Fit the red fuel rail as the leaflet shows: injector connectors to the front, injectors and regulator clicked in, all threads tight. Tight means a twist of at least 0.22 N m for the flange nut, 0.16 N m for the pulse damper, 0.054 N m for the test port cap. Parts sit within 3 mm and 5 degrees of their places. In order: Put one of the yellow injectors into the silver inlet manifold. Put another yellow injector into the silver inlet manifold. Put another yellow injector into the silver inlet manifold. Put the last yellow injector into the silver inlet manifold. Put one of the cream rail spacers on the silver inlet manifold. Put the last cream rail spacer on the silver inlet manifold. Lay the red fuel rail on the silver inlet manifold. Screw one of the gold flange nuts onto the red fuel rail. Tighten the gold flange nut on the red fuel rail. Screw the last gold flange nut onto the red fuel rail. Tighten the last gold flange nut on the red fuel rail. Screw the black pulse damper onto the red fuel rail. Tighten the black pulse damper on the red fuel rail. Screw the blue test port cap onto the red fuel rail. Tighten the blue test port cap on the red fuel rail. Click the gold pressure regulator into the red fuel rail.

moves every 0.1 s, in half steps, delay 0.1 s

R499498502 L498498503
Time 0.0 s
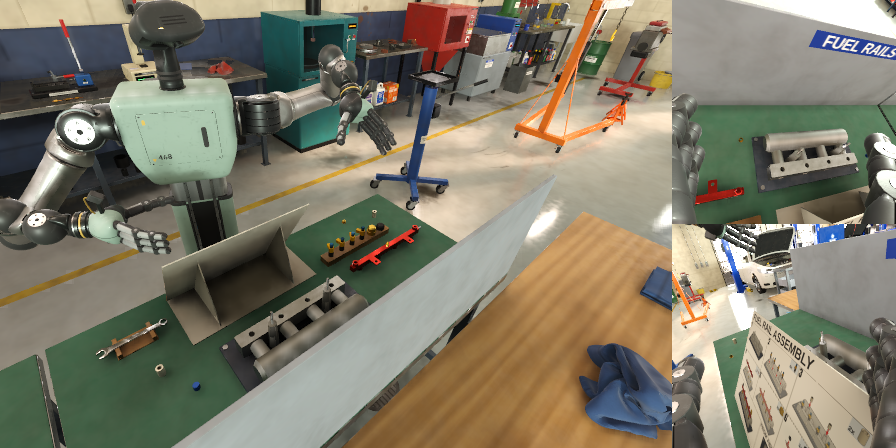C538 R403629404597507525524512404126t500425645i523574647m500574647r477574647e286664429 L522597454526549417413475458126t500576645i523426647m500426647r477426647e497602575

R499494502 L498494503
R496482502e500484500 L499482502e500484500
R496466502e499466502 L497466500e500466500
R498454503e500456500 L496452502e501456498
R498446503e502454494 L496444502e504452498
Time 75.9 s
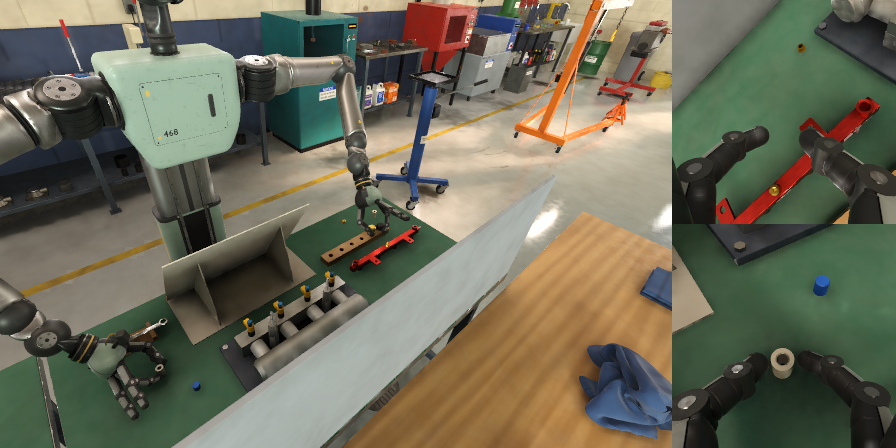C538 R401705355577563508515493401019t500480645i523602629m500517647r477603629e305594364 L542677463531567432410544502023t500521645i523400632m500480647r477398629e506581570

Rt500501499m500494498
Rt500506497i500496504m500484493r500496504
Rt500513494i500494505m500477489r500494505
Rt500515494i500494505m500478489r500494505
R499498502t500516493i500494505m500479490r500494505
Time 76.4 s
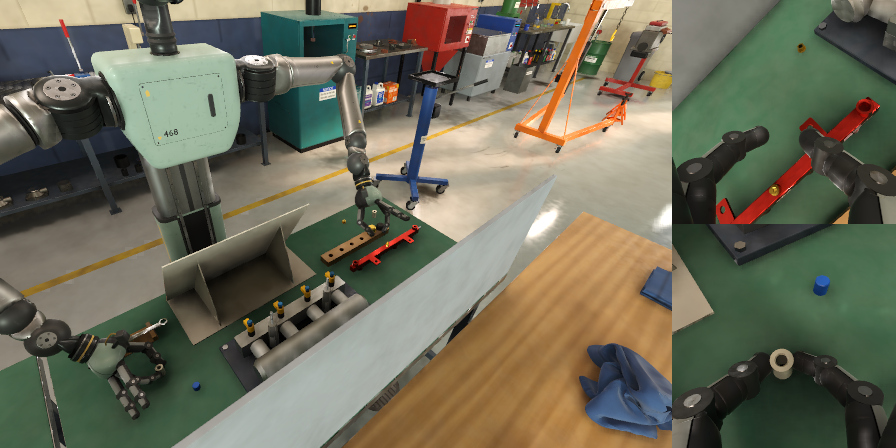C538 R401705355577563508515493401012t500482645i523600632m500512646r477600632e305594364 L541677463531567432410544502023t500521645i523400632m500480647r477398629e506581570

Ri500494505r500494505
Ri500493505m500480491r500493505
hold
R499496502
R499482502i500496502r500496503
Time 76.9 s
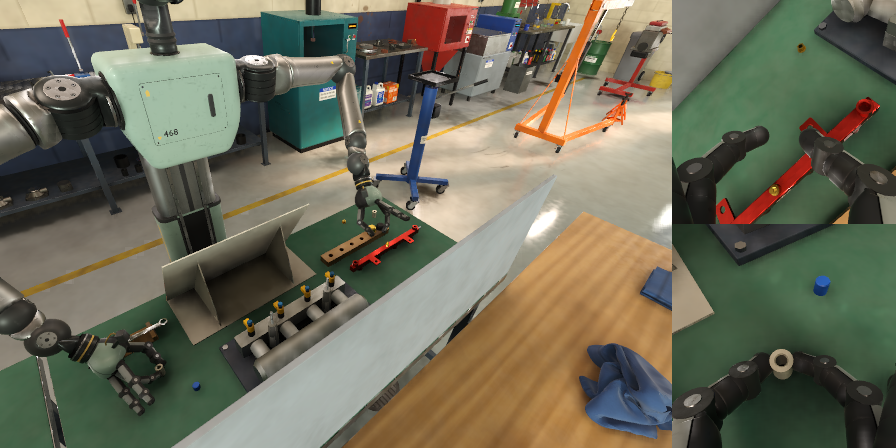C538 R401705355577563508515493401011t500483644i523590639m500512645r477590639e305594364 L541677463531567432410544502023t500521645i523400632m500480647r477398629e506581570

R500464500500498500500i500495503r500495503
R505442503i500495503r500497502
R511428505500496500500i500495503r500499500
R524414507500494500500r500499500
R538410512502494501500
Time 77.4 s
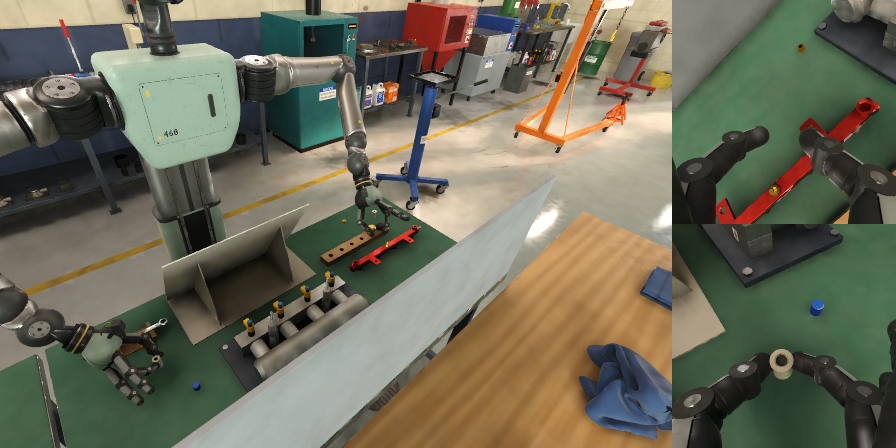C538 R402693355577563509517493402011t500483644i523584643m500512645r477586642e299588367 L541677463531566432410544502023t500521645i523400632m500480647r477398629e506581570

R552416517502492501500i500499500r500497502
R565424522502490501500r500496502
R576436524502490501500
R582448526502490501500i500498501r500499500
R588460528503488500500i500497501r500498500e563496456
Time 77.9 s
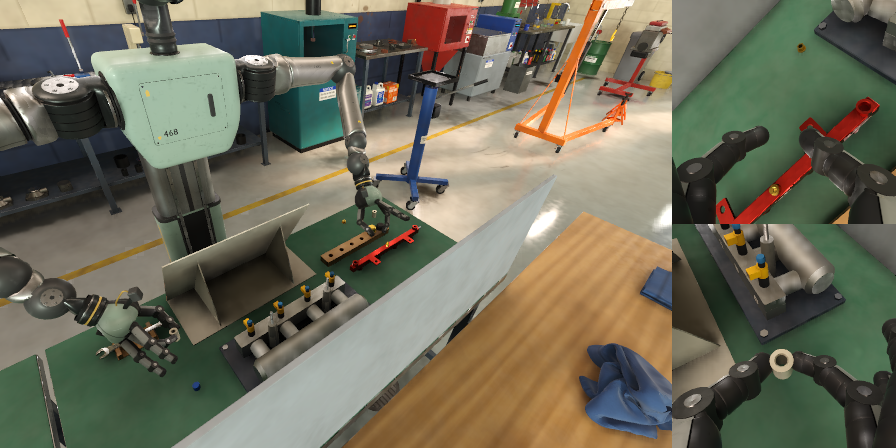C538 R417671360575564515525493403011t500483644i523581644m500512645r477581644e299584367 L541677463531567432410544502023t500521645i523400632m500480647r477398629e506581570

R594468530503488500500
R594476530502490501500i500498501r500497501
R593484531502492501500
R595490532501490498500
R593496531501490498500
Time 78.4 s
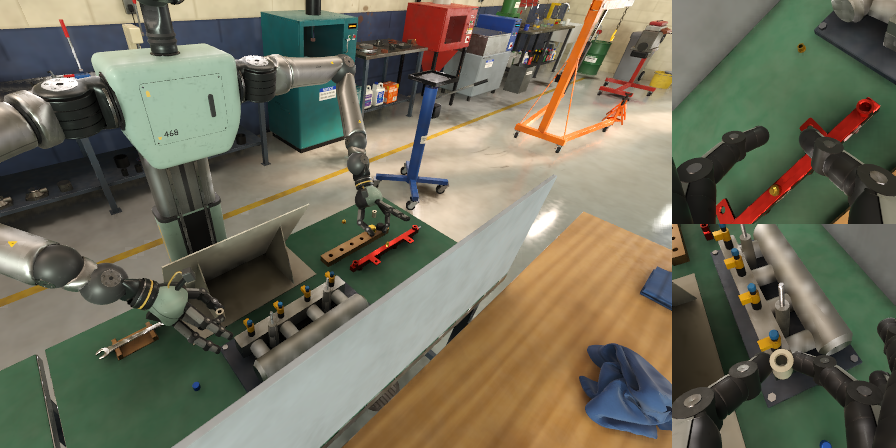C538 R443664368573565523534496406011t500483644i523578645m500512645r477578645e320585355 L542677463531567432410544502023t500521645i523400632m500480647r477398629e506581570

R585502528500492500500e597510478
R575508526500494500500e585504484
R556508518501496498500
R538506512
R517502507500498500500
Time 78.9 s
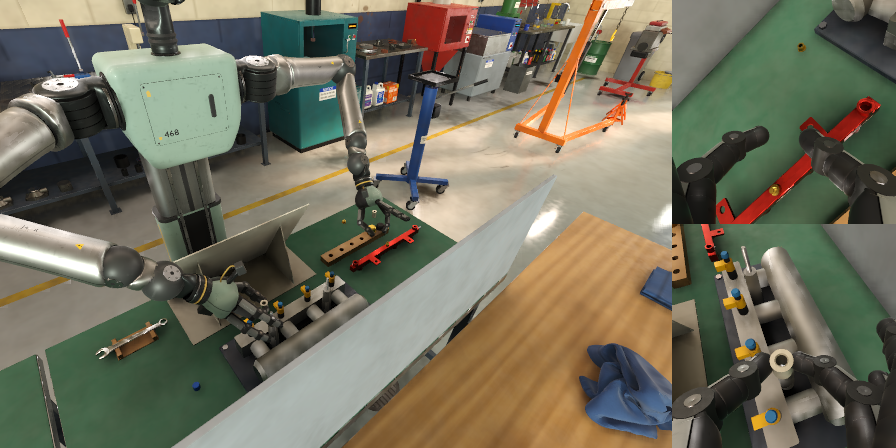C538 R465665376571564529541497409011t500483644i523578645m500512645r477578645e343588349 L542677463531567432410543502023t500521645i523400632m500480647r477398629e506581570

hold
R497498500
hold
R497500500
R494512498500500497500
R491524499499500494500
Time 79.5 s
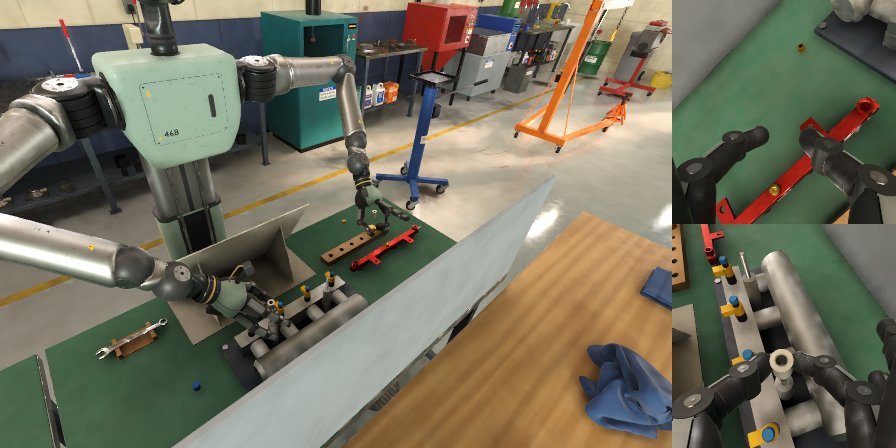C538 R468665377570564530542497409011t500483644i523578645m500512645r477578645e346588349 L542677463531567432410544502023t500521645i523400632m500480647r477398629e506581570

R493530500
R496526499500502497500
R496526502
R497524500
R497520500
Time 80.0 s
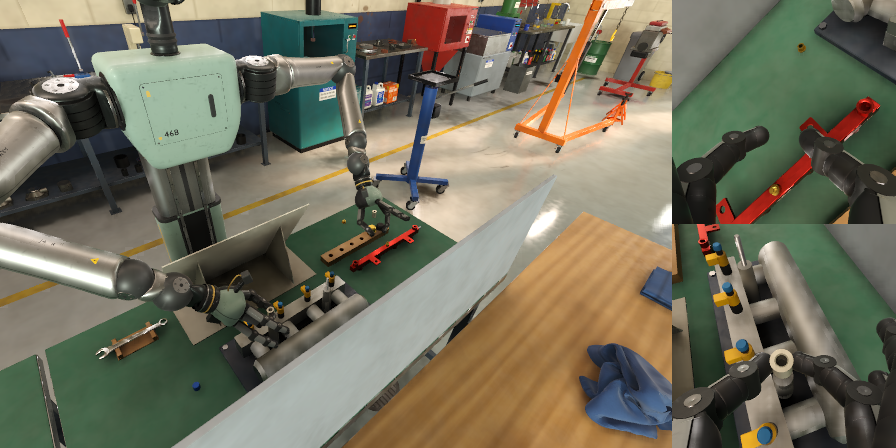C538 R467673376572562530541495409011t500483644i523578645m500512645r477578645e345593350 L542677463531567432410544502023t500521645i523400632m500480647r477398629e506581570

R497518500t500516493m500481492
R497516500
R497512500
R497508500
R497506500
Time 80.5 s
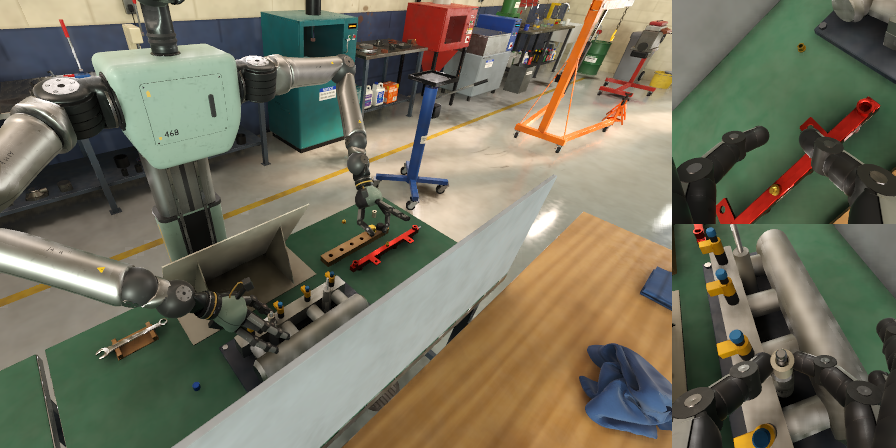C538 R467678376573562530541495409011t500483644i523578645m500512646r477578645e346596351 L542677463531567432410544502023t500521645i523400632m500480647r477398629e506581570

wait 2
Rt500512496m500484494
Rt500504498m500495498
Rt500499500m500500499
Rm500501500
Rt500499500
Rm500501500
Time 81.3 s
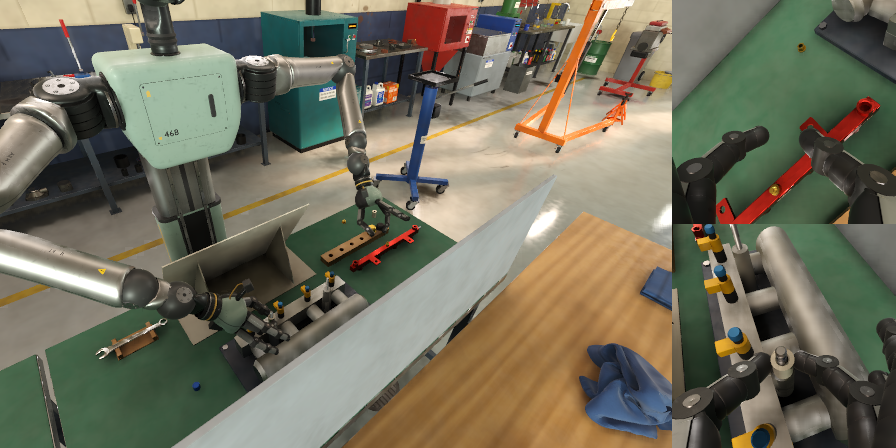C538 R467679376573562529541495409015t500482644i523578645m500515646r477578645e347597351 L542677463531567432410544502023t500521645i523400632m500480647r477398629e506581570

Rt500497500m500502500
Rt500493500i500508496m500508500r500508496
Ri500514492r500514493
Rt500496500i500518488r500514492
Ri500513491r500513491
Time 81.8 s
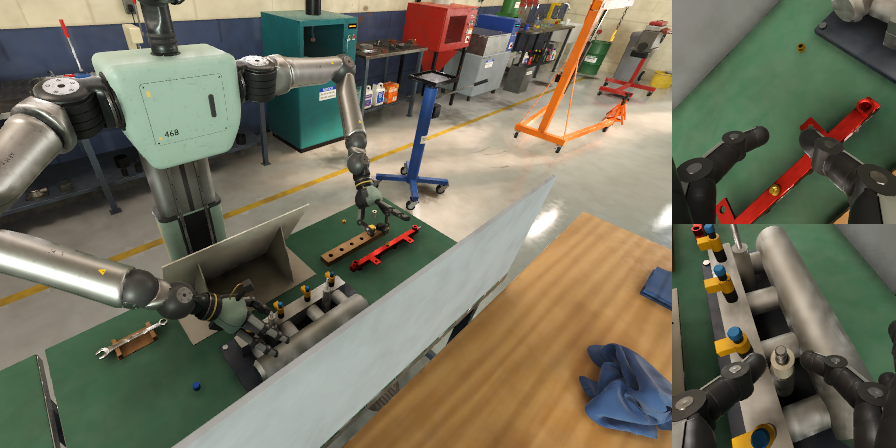C538 R467679376573562529541495409028t500476644i523588640m500521646r477588640e347597351 L542677463531567432410544502023t500521645i523400632m500480647r477398629e506581570

Ri500510492r500512491
Ri500506495
Ri500505496r500506496
Ri500503498
hold
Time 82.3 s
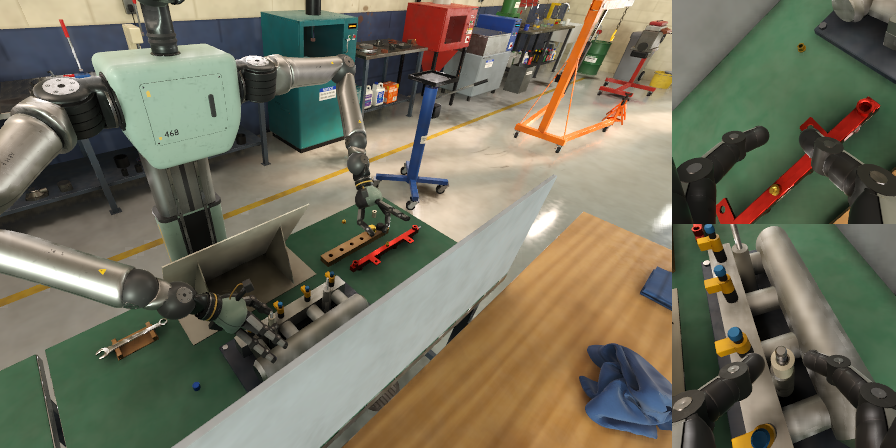C538 R467679376573562529541495409030t500475644i523601630m500523646r477603629e347597351 L542677463531567432410544502023t500521645i523400632m500480647r477398629e506581570

hold
R497484498497500500500r500502498e502486497 L498498516513516482500t500503500m500497500
R492468494494502501500r500502498e491478496 L500500534525530464500t500506500m500494500
R473466476487506501500e471472496 L500500544535540454500
R452474457480508501500e454470499 L500500544543546450500
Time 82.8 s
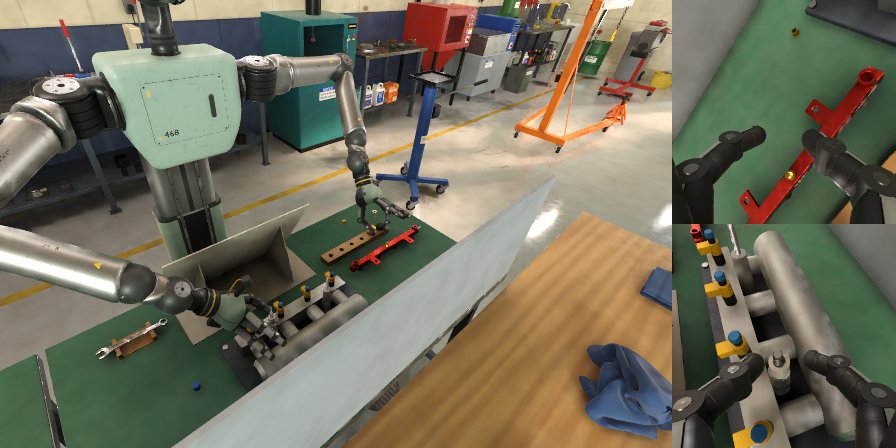C538 R466675375573563527540493409030t500475644i523602629m500523646r477601631e346594350 L542678468533569436421557521030t500525645i523400632m500477647r477398629e504580572

R438480439474510502500 L499500543547550447500
R432488430474512502500 L498502540547552450500
R429494428477510501500r500503497 L501502540548554453500
R429496428477510501500e438484515 L502500538548554456500
R430498426477510501500e441486517 L501502540550556457500
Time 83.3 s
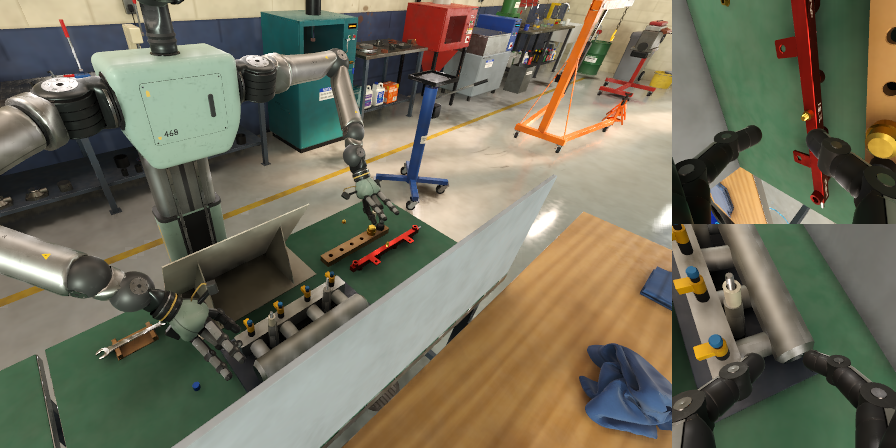C538 R449671356573568504531472409030t500475644i523602629m500523646r477601631e329588352 L543678480540578451476560576035t500527645i523400632m500474647r477398629e500578576

R430502429479508502500e446488518 L502502538550556460500
R429506428480508501500e449492520 L501502537553556464500
R429506428480508501500 L501504537554558465500
R436508435483508500500 L502504536553558466500
R444510444486508500500 L501506537555558470500e501502496
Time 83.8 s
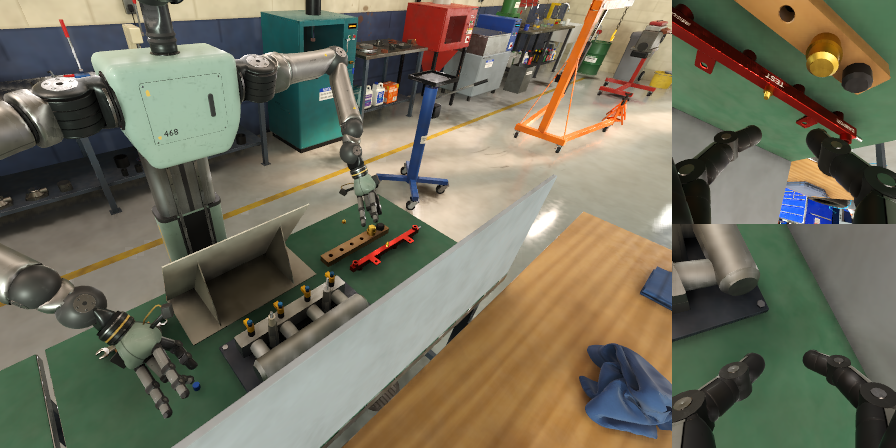C538 R430672336572567485524455414030t500475644i523602629m500523646r477601631e313585358 L544679491547582468538514591035t500527645i523400632m500474647r477398629e499576577

R458510456488506499500 L502506536556558473500e508504496
R469508471492502501500 L502506536556558476500e507502493
R482506485494502501500 L501508537559560478500
L503506537558560480500
R499500502500500500500 L501510540560560484500
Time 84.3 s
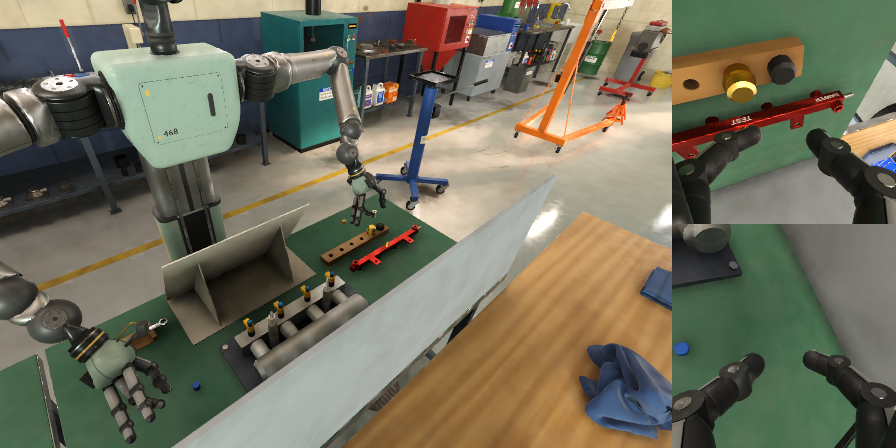C538 R422675327572566477521448417030t500475644i523602629m500523646r477601631e308585361 L545682501553583485577460549035t500527645i523400632m500474647r477398629e501576576

L501510537561558487500
L501512537562556488500
L502512538563558491500
L502514538562556495500
L501516540564556496500
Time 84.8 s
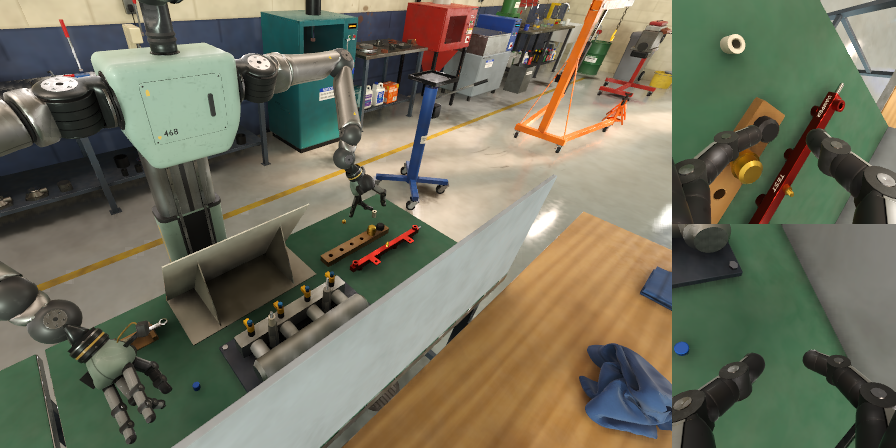C538 R422675327572566477521448417030t500475644i523602629m500523646r477601631e308585361 L546685511559581503578444473035t500527645i523400632m500474647r477398629e504577572

L500520542564556499500
L502524546565554502500
L503528544565552505500
L503530544564552506500
L501530540554542506500
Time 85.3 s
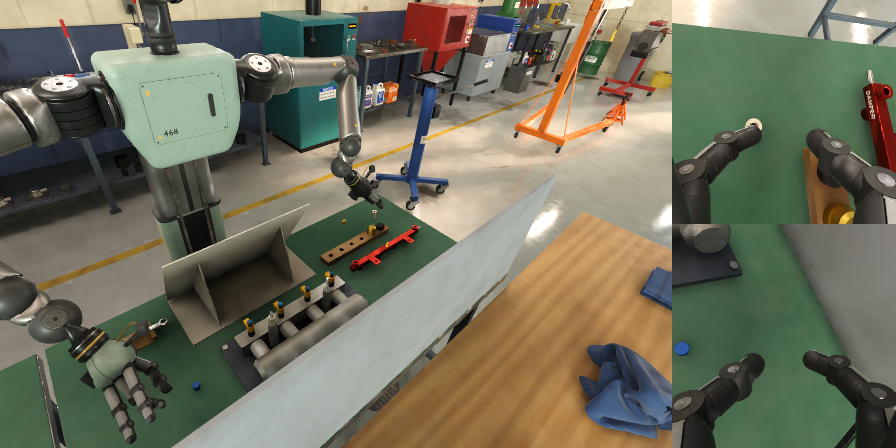C538 R422675327572566477521448417030t500475644i523602629m500523646r477601631e308585361 L547691523563575520547483414035t500527645i523400632m500474647r477398629e509580567

L500528534541530504500
L501516520522516503500
L499504509
hold
hold
L497512500
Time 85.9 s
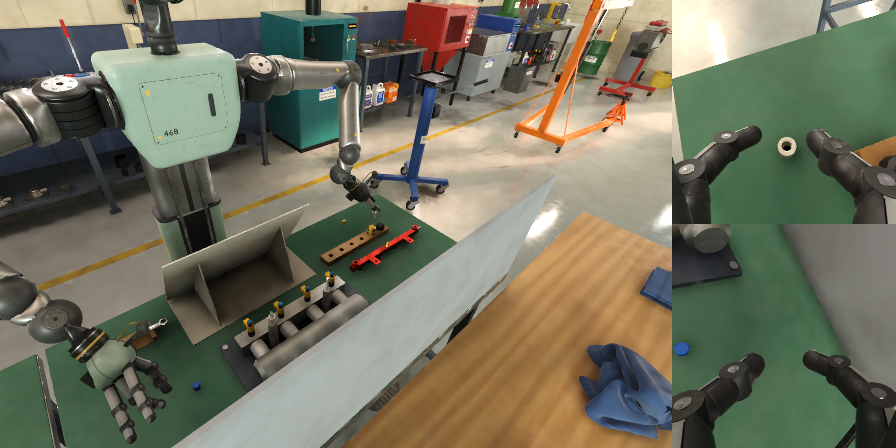C538 R422675327572566477521448417030t500475644i523602629m500523646r477601631e308585361 L547696529565571526530508405035t500527645i523400632m500474647r477398629e512584563

L497526498
L497528498
L497526500
L497522500
L499518502
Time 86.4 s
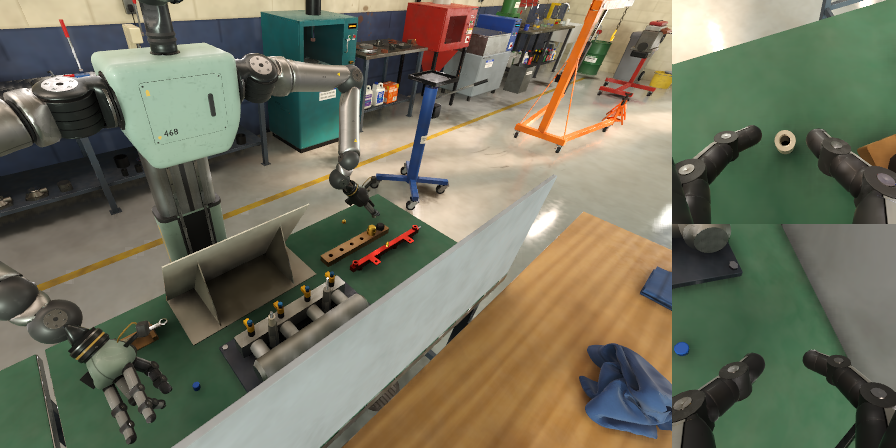C538 R422675327572566477521448417030t500475644i523602629m500523646r477601631e308585361 L547702528565571526530507405035t500527645i523400632m500474647r477398629e513587560

L497514500
L497508500
L498504503
hold
L499498502
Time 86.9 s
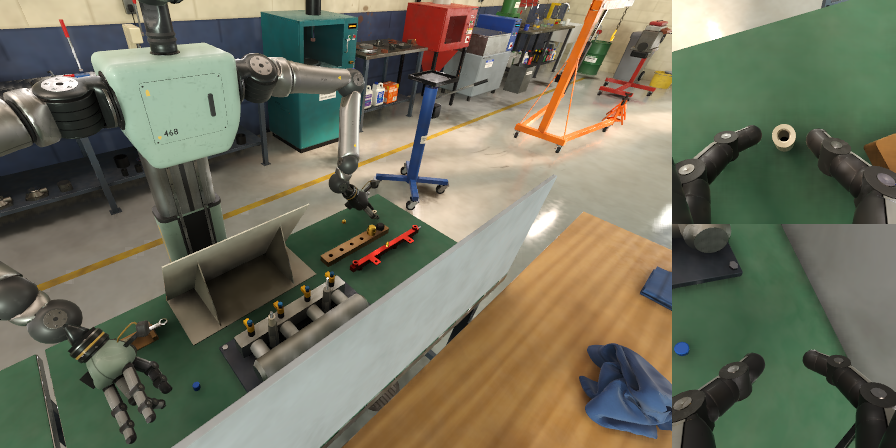C538 R422675327572566477521448417030t500475644i523602629m500523646r477601631e308585361 L547706528565571526530507405035t500527645i523400632m500474647r477398629e514589558

hold
Lt500497500i500497497m500502500
Lt500493500m500506500
L500498500500500497500t500490500m500509500
Lt500489500m500511500
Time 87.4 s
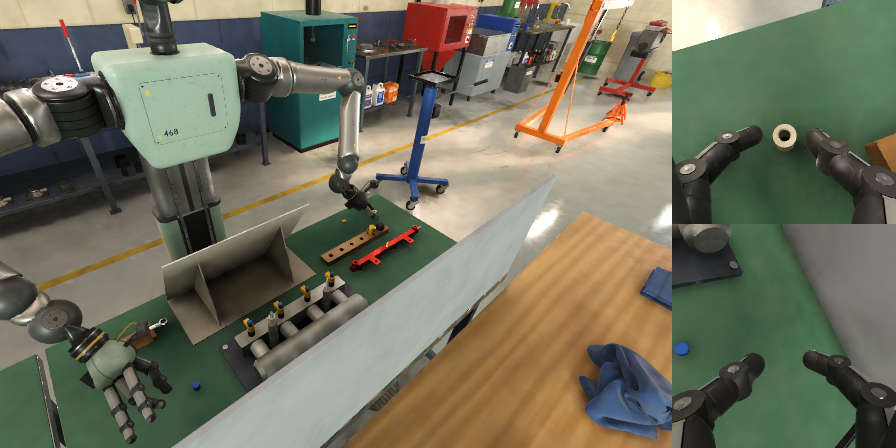C538 R422675327572566477521448417030t500475644i523602629m500523646r477601631e308585361 L547706528565571526530507405031t500525645i523401632m500476647r477398629e514589558

L499498502500500500500t500494500m500505500
Lt500494500m500506500
Lt500496498i500497497m500506498
Lt500491496i500499499m500515494r500503502
Lt500486493i500502502m500523489r500506505
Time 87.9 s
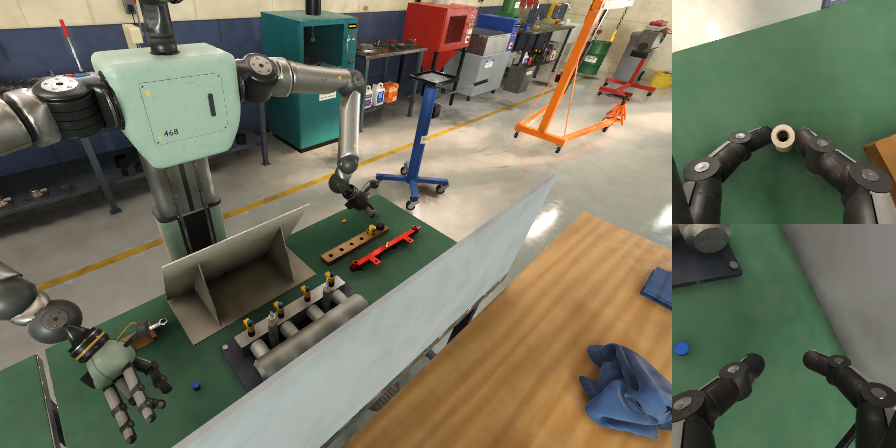C538 R422675327572566477521448417030t500475644i523602629m500523646r477601631e308585361 L547705528566571526530507405014t500516646i523401633m500485647r477398629e514589558

Li500505504m500521490r500506505
Lt500486494i500506504m500523489r500506505
Li500506504r500506505
Li500505503m500523488r500507505
Li500507504r500507505
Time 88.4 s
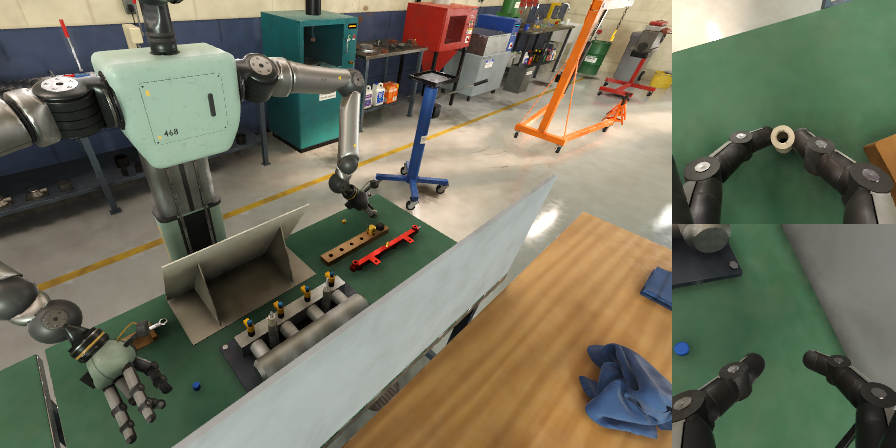C538 R422675327572566477521448417030t500475644i523602629m500523646r477601631e308585361 L547705528566571526530507405011t500514644i523409638m500486647r477406636e514589558

hold
L497496500t500486494i500507504m500523489r500503502
L497482500i500506503r500501500
L498462496
L494444481496502502500i500503501r500501500
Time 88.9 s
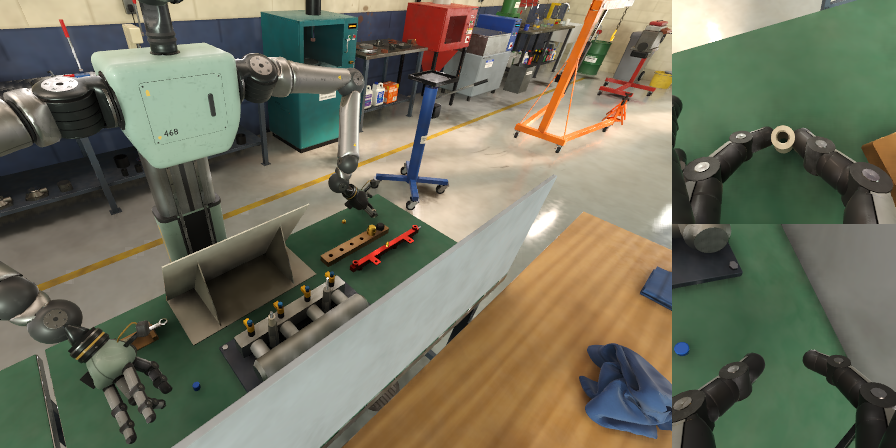C538 R422675327572566477521448417030t500475644i523602629m500523646r477601631e308585361 L547704528566571526530507405011t500514644i523418643m500486646r477413641e514588559

L489434460491504506500i500503501r500504502
L483442437488504511500r500506503
L476454417488506514500
L471470406487508515500r500505502
L470478400487508515500
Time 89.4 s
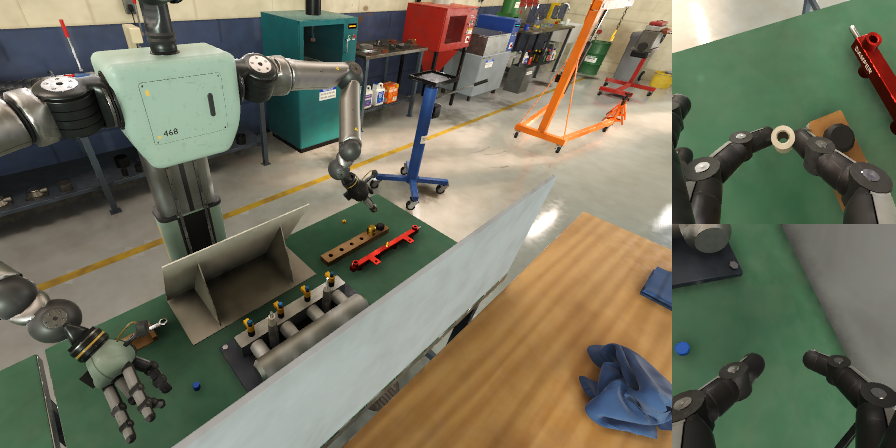C538 R422675327572566477521448417030t500475644i523602629m500523646r477601631e308585361 L543689514561577517526501404011t500514644i523422645m500486646r477418643e514584560

L467482401487508515500e533514440
L465484404490508515500e533516435
L463482403490508515500e530512430
L458486404491508516500e528514429
L459482402491508516500e525506422
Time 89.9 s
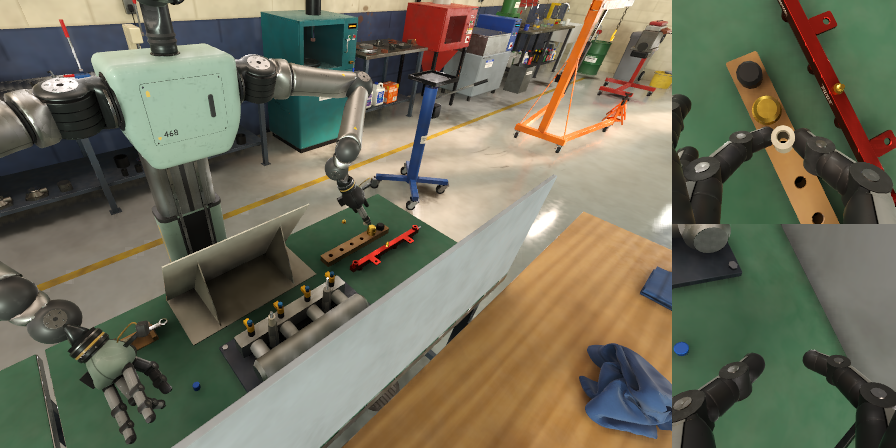C538 R422675326572566477521448417030t500475644i523602629m500523646r477601631e307586361 L534685486550587503519493402011t500514644i523422645m500486646r477421644e521588545

L458482404494508515500e528492412
L458480404495508514500e528474402
L455478407496510512500e521460397
L453474408498510513500e516446394
L453470411499508512500e505440389
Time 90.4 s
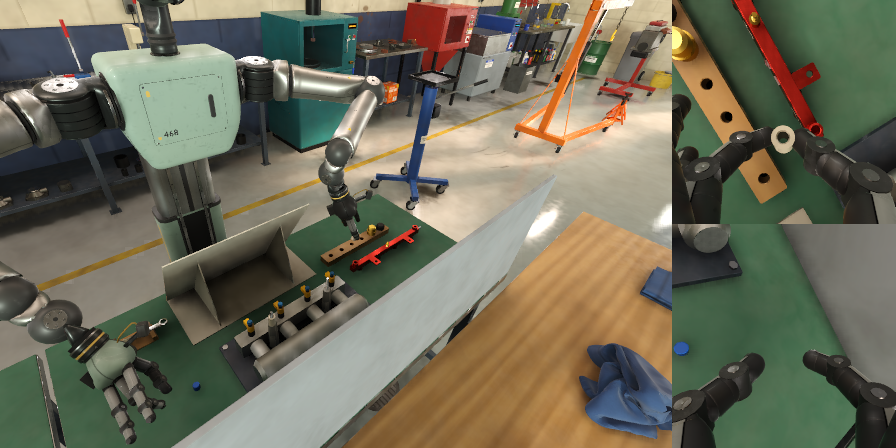C538 R422675326572566477521448417030t500475644i523602629m500523646r477601631e307585361 L522680459537593494512489401011t500514644i523422645m500486646r477421644e528584520

L453466411501508508500e494434381
L452464412505510506500e482434380
L455458412509508504500e467428374
L456454413510506500500e451424372
L461448416513504492500e433422372
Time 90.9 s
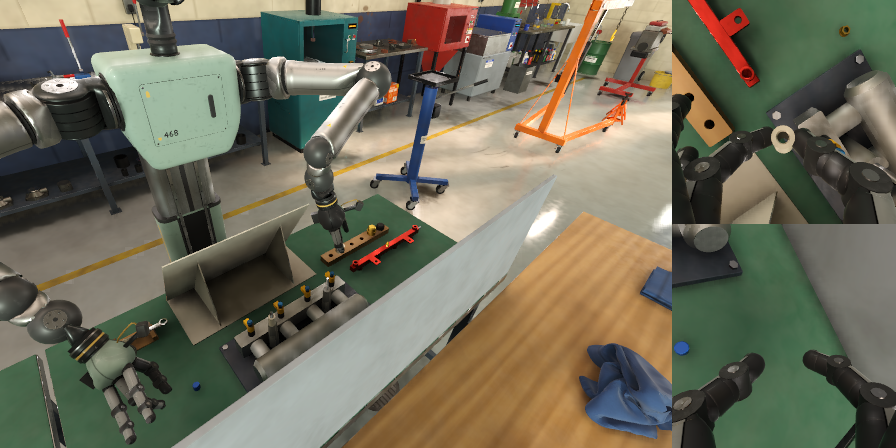C538 R422675327572566477521448417030t500475644i523602629m500523646r477601631e307586361 L509671434530595495505493400011t500514644i523422645m500486646r477421644e525566487

L466444417514502483500e406420363
L472444422514496473500e385432365
L480446427512490462500
L484480440509488460500e377506384
L487530456503488461500e374538391
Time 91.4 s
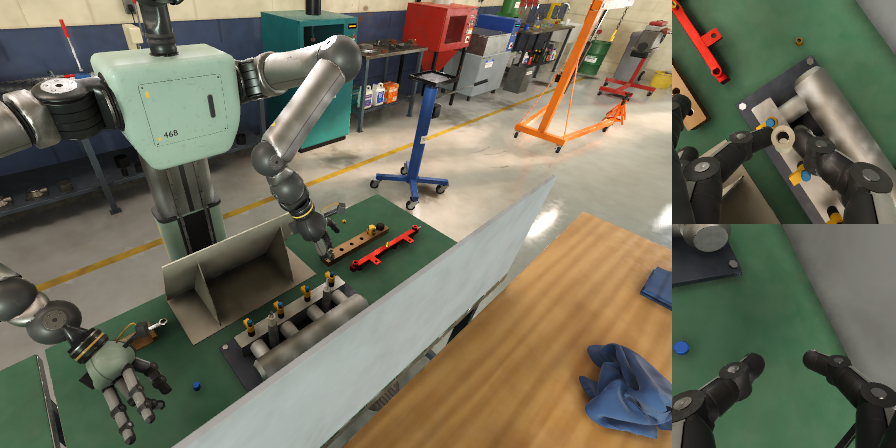C538 R422675326572566477521448417030t500475644i523602629m500523646r477601631e307586361 L501656411548587508507505400011t500514644i523422645m500486646r477421644e498548452

L494552474499490470500e394546418
L497552490498496486500e437540453
L500534503498500496500
L501514506
hold
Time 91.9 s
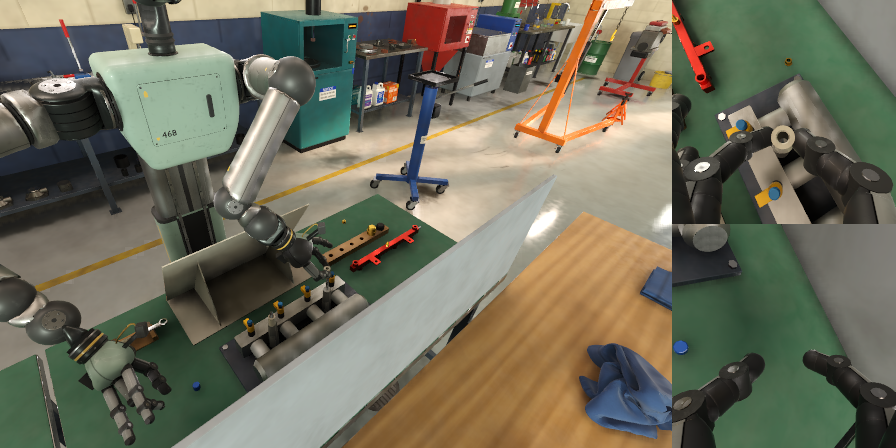C538 R422675326572566477521448417030t500475644i523602629m500523646r477601631e308585361 L499666404565575513515504401011t500514644i523422645m500486646r477421644e477556435

hold
L499502502
L499512504
L501524508
L503530507
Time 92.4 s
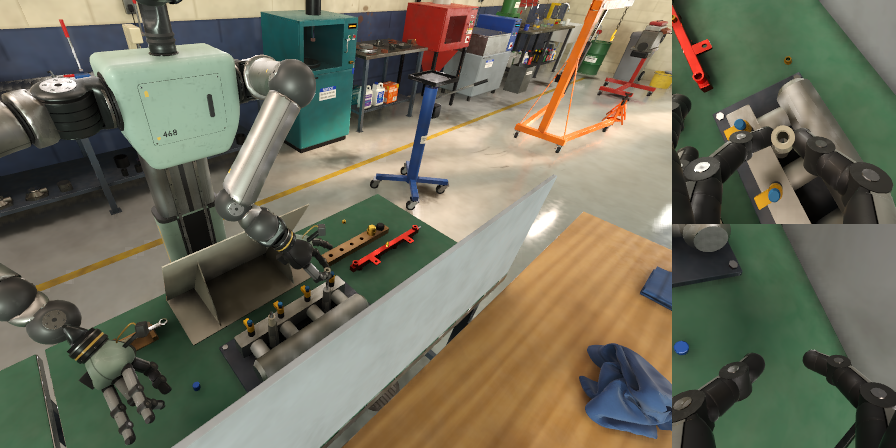C538 R422675326572566477521448417030t500475644i523602629m500523646r477601631e307585361 L499668404565575513515504401011t500514644i523422645m500486646r477421644e477558434

L502530504
R500498503 L502530504
L500526503
L496522502
L496518502
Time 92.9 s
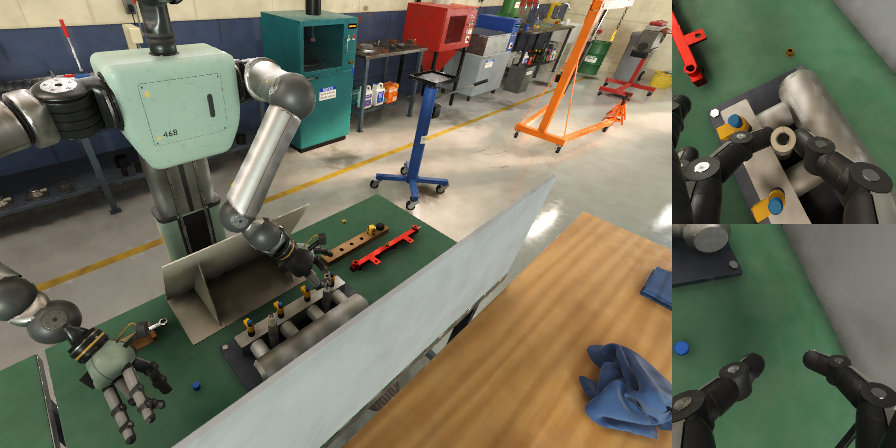C538 R422675326572566477521448417030t500475644i523602629m500523646r477601631e308585361 L499676405565575513515504401011t500514644i523422645m500486646r477421644e477564433

L499516502
L498514503
L496510502
L497508500
hold
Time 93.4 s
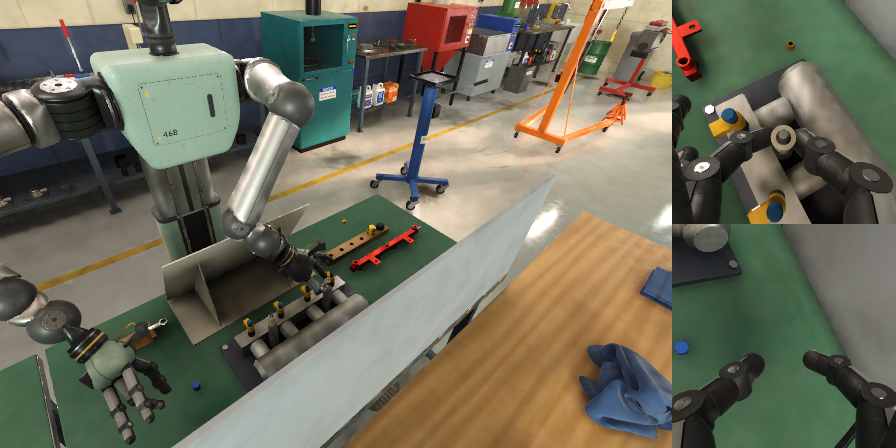C538 R422675326572566477521448417030t500475644i523602629m500523646r477601631e307585361 L499680405565575513515504401011t500514644i523422645m500486646r477421644e476568432

hold
hold
Lt500493497m500512495
Lt500501500m500501500
Lm500499500
Lt500501500
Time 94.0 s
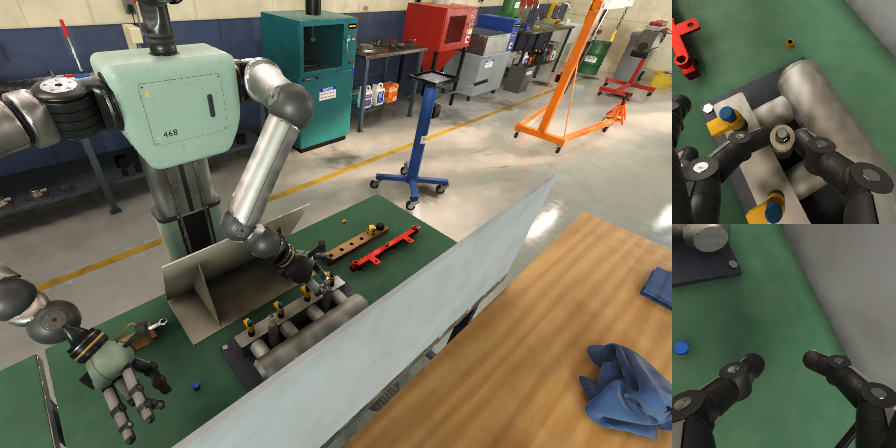C538 R422675326572566477521448417030t500475644i523602629m500523646r477601631e307585361 L499681405565575513515504401014t500515645i523422645m500484647r477421644e476568432

Lt500501500m500500499
Lt500501500
Lt500505500i500498499m500497499r500498499
Lt500508500i500488494m500493500r500488494
Li500486492r500486492
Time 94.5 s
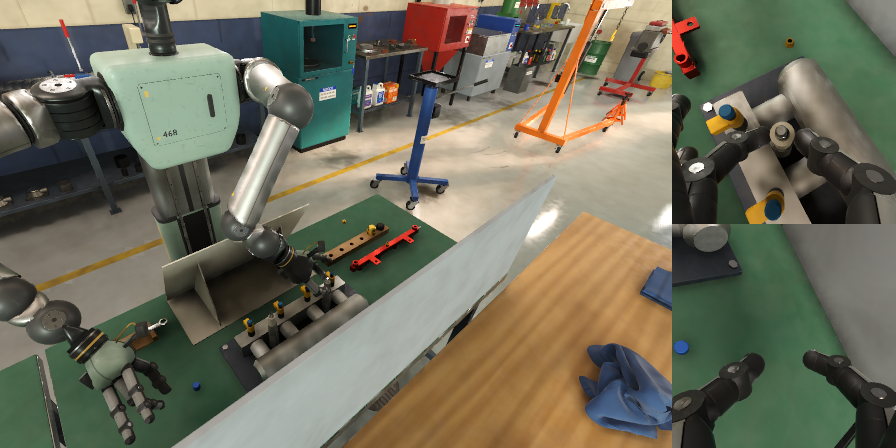C538 R422675326572566477521448417030t500475644i523602629m500523646r477601631e307585361 L499681404565575513515504401019t500518645i523421644m500482646r477420644e476568432

Li500486492m500496500r500487492
Li500487491m500499500r500487491
Li500490492r500490493
Li500493494r500494495
Lr500497497
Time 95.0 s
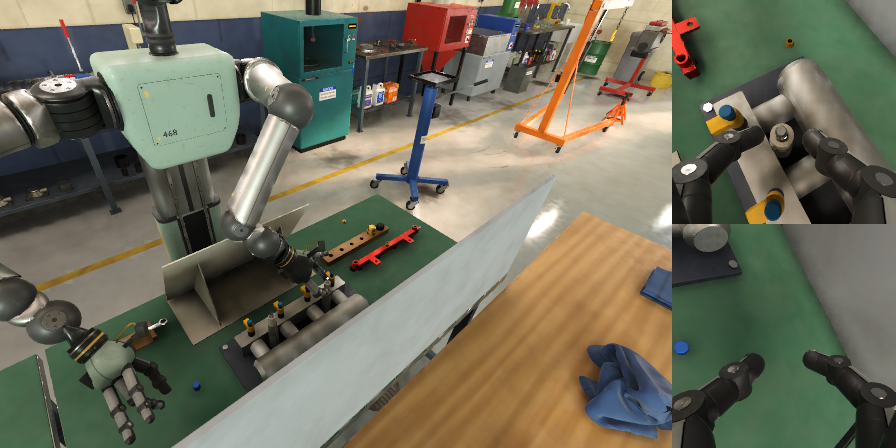C538 R422675326572566477521448417030t500475644i523602629m500523646r477601631e307585361 L499681404565575513515504401030t500524645i523401632m500477646r477400631e476568432

hold
hold
L499484504
L499456504
L500450503
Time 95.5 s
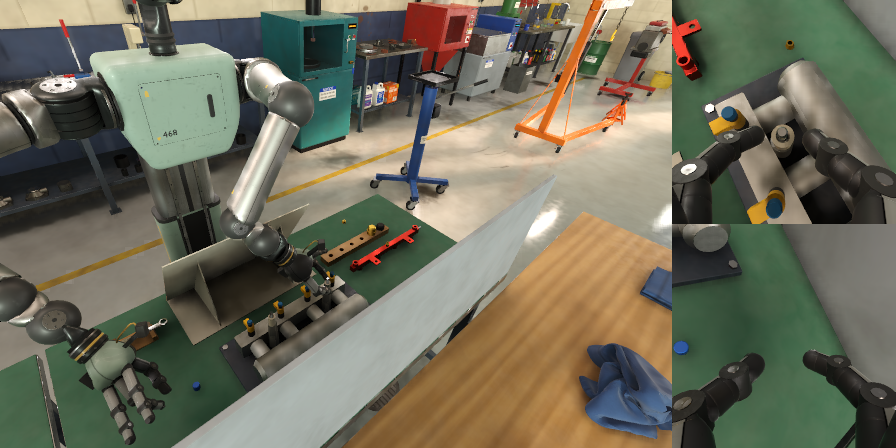C538 R422675326572566477521448417030t500475644i523602629m500523646r477601631e307585361 L499678404565575512515504401030t500524645i523398629m500477646r477398629e476567432

L502472504
hold
hold
hold
hold
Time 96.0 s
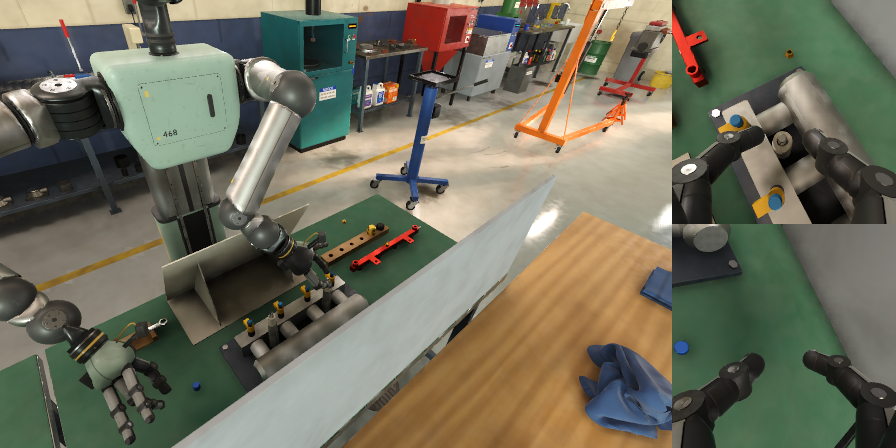C538 R422675326572566477521448417030t500475644i523602629m500523646r477601631e307585361 L499673404565575513515504401030t500524645i523398629m500477646r477398629e477562434

L501498506
hold
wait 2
Lt500503501i500501501m500498501r500501501
Lt500515504i500508506m500486504r500508506
Lt500530505i500518513m500473504r500518513
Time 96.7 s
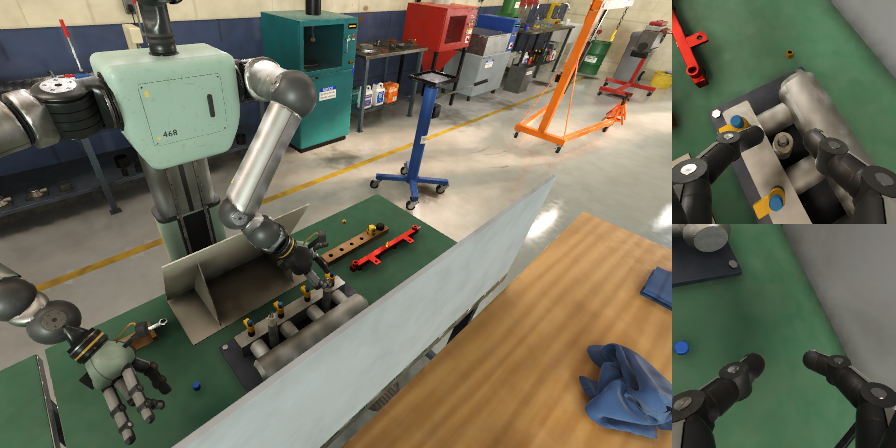C538 R422675326572566477521448417030t500475644i523602629m500523646r477601631e307585361 L499673405565575513515504401033t500526645i523398630m500475647r477398630e477562434

Lt500542501i500523514m500458500r500524515
Lt500538496i500521511m500463496r500521511
Lt500526495i500513506r500513506
hold
Lt500507498m500496499
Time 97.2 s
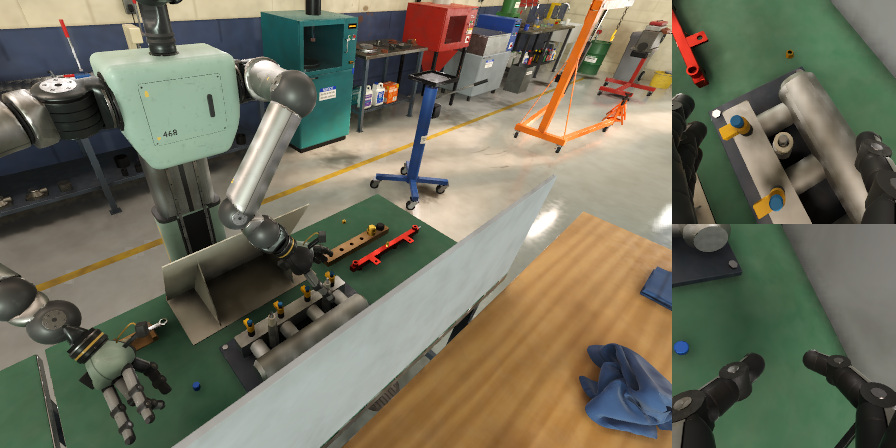C538 R422675326572566477521448417030t500475644i523602629m500523646r477601631e307585361 L499673405565575513515504401125t500572646i523425646m500429647r477425646e477562434

Lt500503499
L502494504t500498499i500504500m500504500r500504500
L502484504t500494499i500507500m500508500r500508500
L506476512497496505500t500491500i500510500m500511500r500510500
L517476524492492511500t500490500i500510500m500510500r500510500
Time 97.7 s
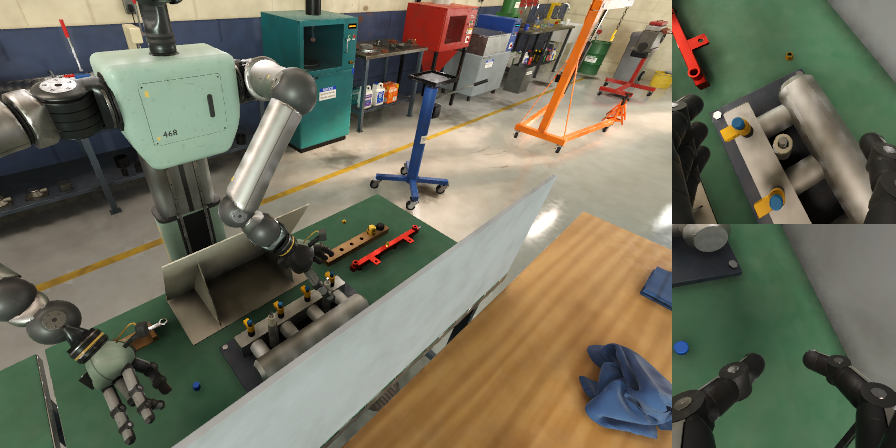C538 R422675326572566477521448417030t500475644i523602629m500523646r477601631e307585361 L499671405564576512515504401120t500570645i523432647m500433647r477432647e478561434

L530480538486488517500t500491500i500510500m500510500r500510500e563460547
L540488550485486518500t500492500i500510500m500510500r500510500
L546492559486486520500t500493500i500511500m500511500r500511500
L545496561489486519500t500493500i500511500m500511500r500511500
L545500564489486519500t500493499i500511500m500511500r500511500e589500592
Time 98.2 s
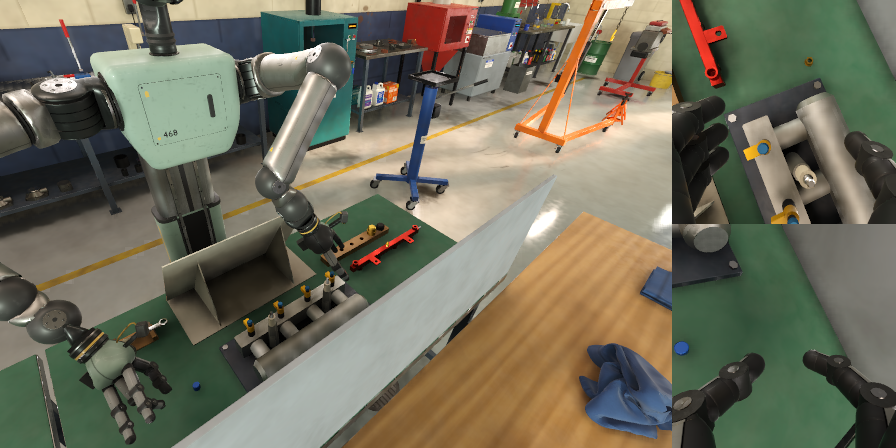C538 R422675326572566477521448417030t500475644i523602629m500523646r477601631e307585361 L509668416550586509527495404092t500558646i523448647m500449647r477448647e496551448

L545502564490486517500t500492499i500511500m500511500r500511500e589514602
L547506565490486517500t500492499i500512500m500512500r500512500e582530606
L548508563491488516500t500491500i500512500m500512500r500512500e576538615
L548510563491488516500t500490500i500512500m500511500r500512500e559536610
L547514562491488516500t500490500i500505500m500505500r500505500e546538608
